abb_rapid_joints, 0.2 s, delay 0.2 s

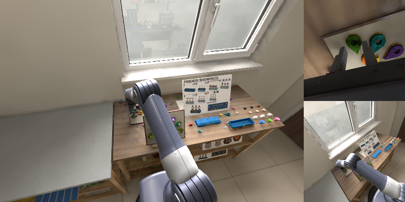R joints -17 68 56 0 56 -74, 624 177 44, 0 0 -100, 100 2 0, 35. Torso joints 497. Base. Camera 22 140 785, 69 -12 -71, -17 -98 0
MoveAbsJ [-17.3,67.7,55.7,0.1,56.4,-73.7], vmax, fine, tool0;
g_MoveTo 35.0;
Set_torso [496.9];
Set_base [0.0,0.0,0.0];

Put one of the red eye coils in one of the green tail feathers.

MoveAbsJ [-9.5,62.4,65.0,-2.5,52.4,-83.4], vmax, fine, tool0;
g_MoveTo 23.0;
